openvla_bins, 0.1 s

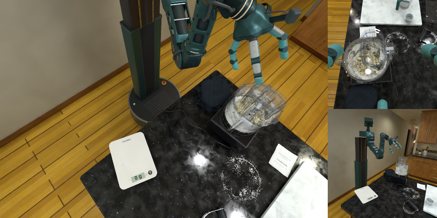R 269 -123 488, 41 77 49, -91 41 13, 129, tips 0 -73 152, 63 36 152, -63 36 152. Camera 824, 5 -43 -90

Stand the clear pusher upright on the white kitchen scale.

134 127 129 127 124 125 222 128 128 128 128 128 128 128 128 128
